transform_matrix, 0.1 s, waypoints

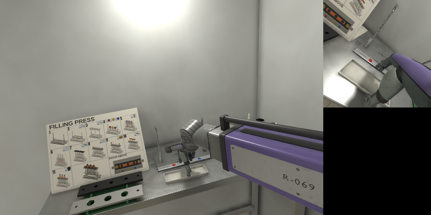R 625 221 908, 0 0 -100, 100 0 0, 75, tips 15 2 122, 23 92 122, 6 93 123, -8 31 78, -18 32 71. Base. Camera 8 356 1366, 95 -12 -29, -16 -98 -14
matrix: 0.000 1.000 0.000 0.625 1.000 0.000 -0.001 0.221 -0.001 0.000 -1.000 0.908; gripper: 0.075; thumb: 0.015 0.002 0.122; index: 0.023 0.092 0.122; middle: 0.006 0.093 0.123; ring: -0.008 0.031 0.078; little: -0.018 0.032 0.071
base: 0.000 0.000 0.000

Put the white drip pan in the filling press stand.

matrix: -0.001 1.000 0.000 0.624 1.000 0.001 0.000 0.223 0.000 0.000 -1.000 0.880; index: 0.024 0.093 0.122; ring: -0.009 0.031 0.078; little: -0.017 0.032 0.071
